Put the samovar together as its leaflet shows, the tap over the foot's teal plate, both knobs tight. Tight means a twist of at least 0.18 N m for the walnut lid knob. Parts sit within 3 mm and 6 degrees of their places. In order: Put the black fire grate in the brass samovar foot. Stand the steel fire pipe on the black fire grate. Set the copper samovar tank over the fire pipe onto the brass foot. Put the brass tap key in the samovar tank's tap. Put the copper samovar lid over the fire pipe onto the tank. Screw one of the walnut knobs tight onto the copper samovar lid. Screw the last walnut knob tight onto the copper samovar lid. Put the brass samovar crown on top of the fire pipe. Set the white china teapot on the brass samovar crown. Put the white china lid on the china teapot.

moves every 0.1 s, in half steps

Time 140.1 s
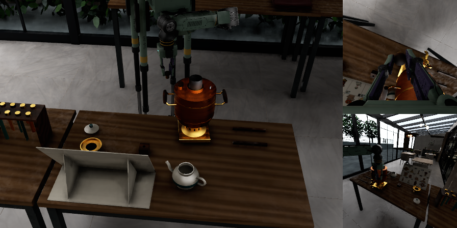C539 R497745626500600499596500529026e573699678

R584436493502446499500e516464563
R583436489502448499500e510462557
R585436487502448499500
R588436485500446500500
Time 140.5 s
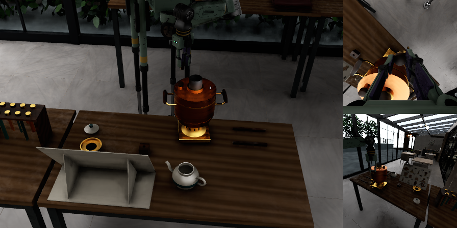C539 R517729624499600501574500567026e575692690

R582444480499448498500e503496518
R576450469499448498500e498500501
R565464450500448497500e487488485
R555476433502448499500e475478473
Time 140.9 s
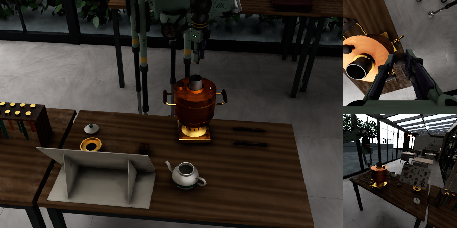C539 R534719618499600500543500590026e575690691

R545488415499448498500
R539498404499448498500
R535504402499450498500
R531508410498454497500
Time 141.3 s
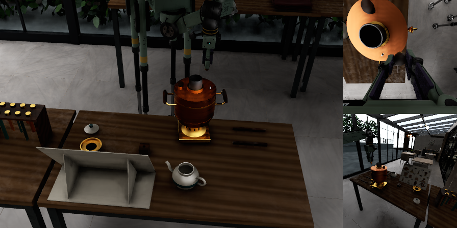C539 R542717599499600501506499600026e567688679

R524512425498462497500e463504450
R517516445496474498500
R509514468497486500500
R504514485499494498500
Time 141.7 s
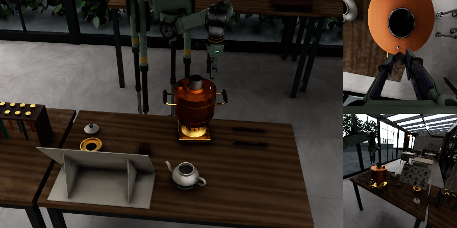C539 R546720587499600500485500599026e561690671

R499508496499498498500
hold
hold
hold
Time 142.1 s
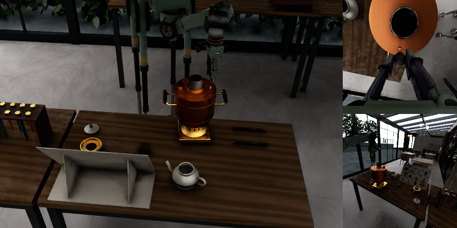C539 R546721587500600500484500599026e561690671

R499510498
R496520498
R493528498
R493532498
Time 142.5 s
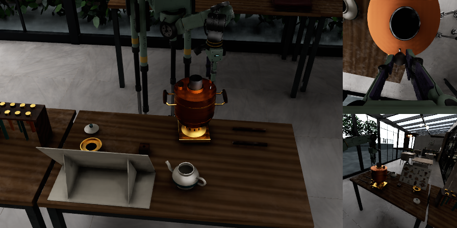C539 R546724586500600500484500599026e563692670

R496528498
R497522500
R500516500
R500514500
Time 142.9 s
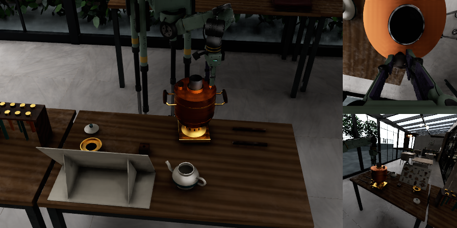C539 R545729586500600500484500599026e565694671

R500512500
R500508500
hold
Re497494502
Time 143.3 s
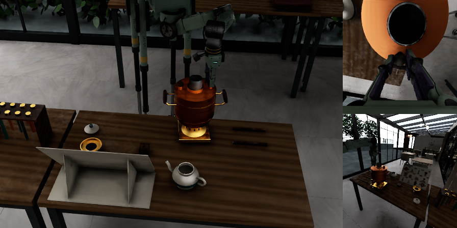C539 R545731586500600500484500599026e565695671

hold
hold
R500504500500528500500
R500504500500558500500
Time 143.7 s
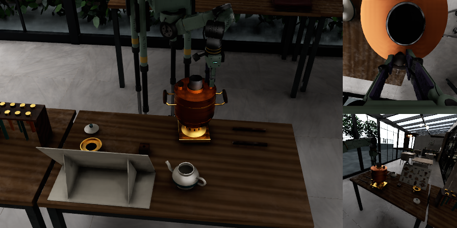C539 R545731586500600500492500600026e565694671

R500504500500586500500e505514494
R500504500500608500500
R500504500500616500500e505516494
R500504500500620500500
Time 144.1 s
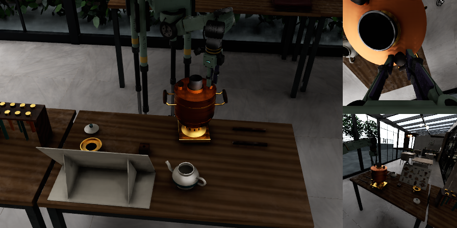C539 R545731586500600500560500580026e566698669

R500504500500618500500
R500504500500618500500e504518492
R500504500500620500500
R500504500500616500500e504514495
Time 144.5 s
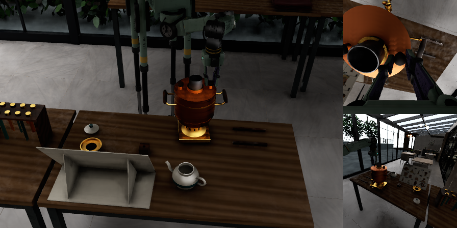C539 R545731586500600500598500517026e567702668

R500504500500618500500
R500504500500620500500e504514495
R502504499500620500500
R502504499500618500500e502506499
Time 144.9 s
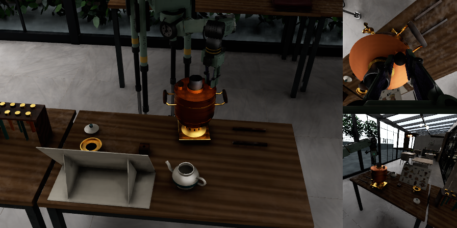C539 R545731586500600500570500428026e567705667

R502504499500618500500e499492506
R502504499500618500500
R502504499500620500500e502506499
R502504499500618500500
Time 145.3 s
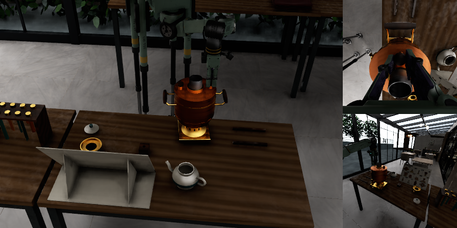C539 R545731586500600500501500400026e567704667

R500504500500618500500e501492504
R499504498500618500500e499490506
R500504500500618500500
R502504499500618500500e502512496
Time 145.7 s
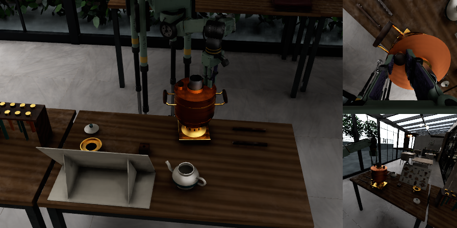C539 R545731586500600500418500443026e567704667

R500504500500618500500
R499504498500610500500e502512496
R499504498500572500500
hold
